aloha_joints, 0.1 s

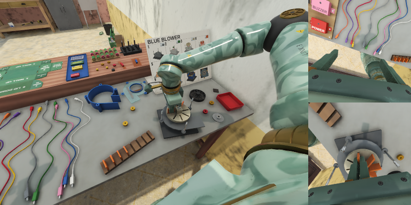R joints 120 56 -127 122 -116 88 -35, 402 -284 109, -4 -10 -99, 95 -32 -1, 4. L joints 110 64 -80 105 154 -139 96, 448 347 292, 0 0 -100, 0 -100 0, 110. Torso joints 309. Base. Head -31 47. Camera 145 -41 525, 58 -35 -73, -51 -86 0
[1.913, 1.121, -1.393, 1.830, 2.680, -2.423, 1.674, 1.00, 2.097, 0.969, -2.217, 2.125, -2.016, 1.535, -0.604, 0.03, 0.309, 0.000, 0.000, 0.000, -0.541, 0.821]

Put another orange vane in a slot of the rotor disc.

[1.913, 1.122, -1.393, 1.831, 2.680, -2.423, 1.674, 1.00, 2.090, 0.967, -2.215, 2.126, -2.019, 1.527, -0.599, 0.00, 0.309, 0.000, 0.000, 0.000, -0.539, 0.821]
